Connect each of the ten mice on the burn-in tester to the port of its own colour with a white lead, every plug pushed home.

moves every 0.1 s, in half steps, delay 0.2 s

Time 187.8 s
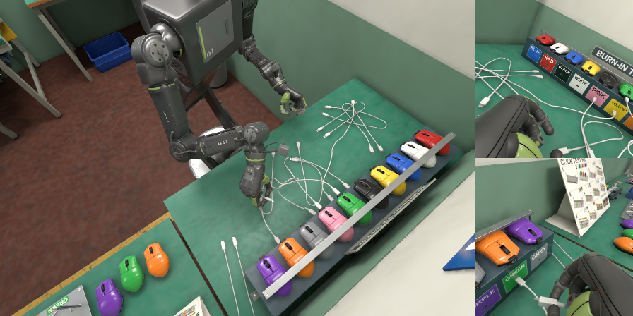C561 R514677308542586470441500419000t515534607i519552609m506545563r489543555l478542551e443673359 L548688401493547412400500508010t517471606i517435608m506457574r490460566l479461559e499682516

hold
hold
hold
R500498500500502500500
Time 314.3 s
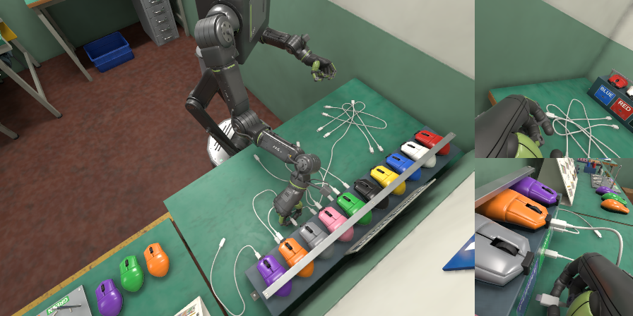C561 R536703298524589461413501450001t515534607i520556610m507545563r490543556l478542551e498677386 L589688449516547413402500482010t517471606i517435608m506457574r490460566l479461559e512682547

hold
R503502494500504497500
R508504488500508494500
R507502490
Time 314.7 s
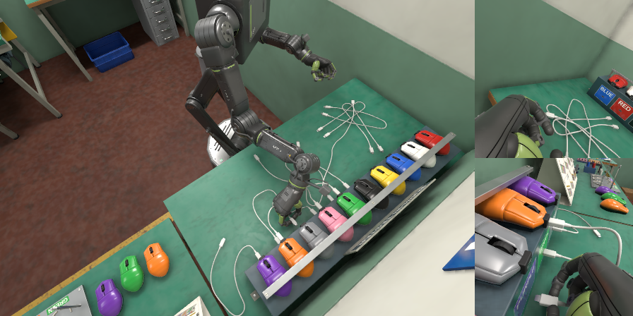C561 R536703298524589461413501451002t516534607i521555610m507545563r490543556l478542551e497677387 L589687449516547413402500482010t517471606i517435608m506457574r490460566l479461559e512682547

R504498493
R503496494
R505496494
Rt503508496i500490494
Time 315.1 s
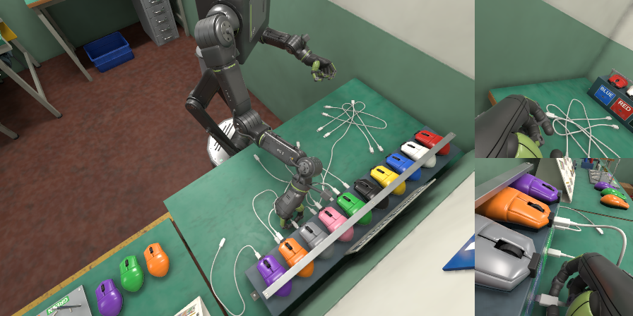C561 R538704295524588460412503454002t516534607i521555610m507545563r490543556l478542551e500675385 L589688449516547413402500482010t517471606i517435608m506457574r490460566l479461559e512682547

Rt503510495i500488493
Rt503511494i500487491
Rt503513493i500486490
Rt504514493i503484490
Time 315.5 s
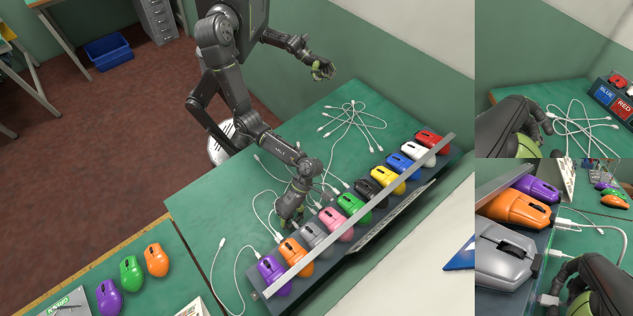C561 R538704295524588460411503454001t515534607i520556610m507545563r490543556l478542551e500675385 L589687449516547413402500482010t517471606i517435608m506457574r490460566l479461559e512682547

Rt504518489i503481486
R503496497t505523485i504477481
R504498496i506477482
R504496496t506523485
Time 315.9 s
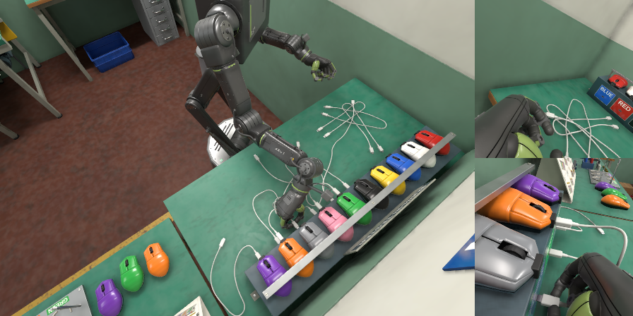C561 R538704295524588460412503454001t515534607i518555609m507545563r490543556l478542551e500675385 L589687449516547413402500482010t517471606i517435608m506457574r490460566l479461559e512682547

R504496496
hold
hold
R499496501
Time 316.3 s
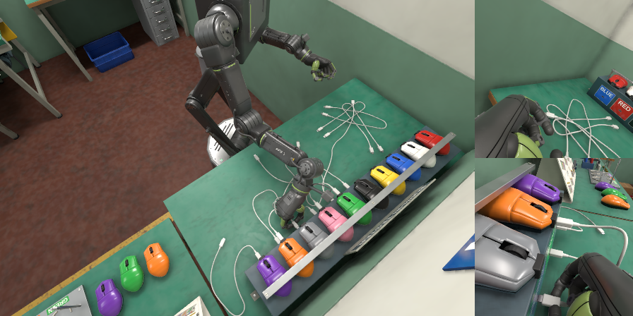C561 R538704295524588460411503454001t514535606i519555609m507545563r490543556l478542551e501675385 L589687449516547413402500482010t517471606i517435608m506457574r490460566l479461559e512682547

R492496509t506521487i505478484
R489498515t506519488i505480486
R488498519t504516491i503483489m500501499l500500499
R488498519t504511494i503487493r499501499
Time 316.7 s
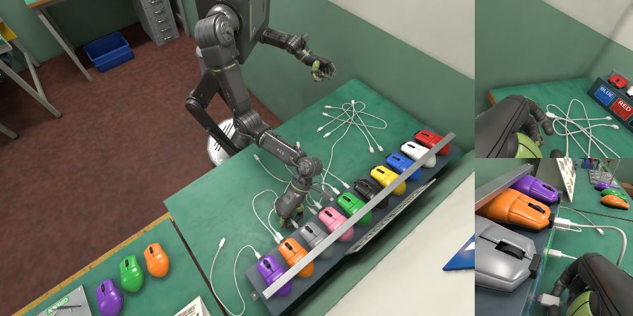C561 R538704295525588460412503453001t515534607i519555609m507545563r490543556l478542551e500675385 L589687449516547413402500482010t517471606i517435608m506457574r490460566l479461559e512682547

R487498518t503508496i502490495
hold
R496498504t502508496r500499500
Rm500499501l500500501
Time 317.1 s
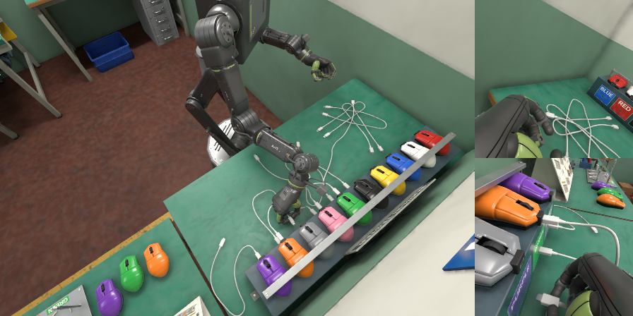C561 R535704299525588460412503453002t517534607i518555610m507546562r490544555l478542550e498678388 L589687449516547413402500482010t517471606i517435608m506457574r490460566l479461559e512682547

hold
hold
Rl501500500
hold
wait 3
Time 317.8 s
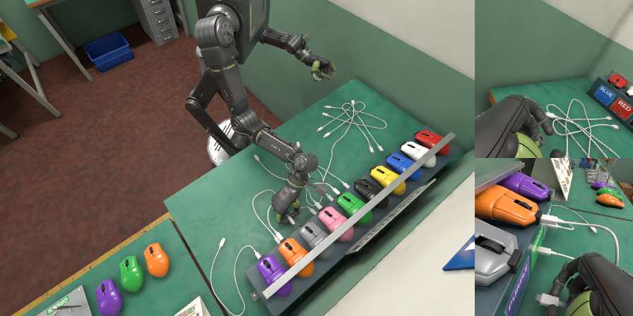C561 R535704299524588460412503453002t517533607i520555610m507545563r490543555l478542550e497678389 L589687449516547413402500482010t517471606i517435608m506457574r490460566l479461559e512682547

hold
hold
hold
hold
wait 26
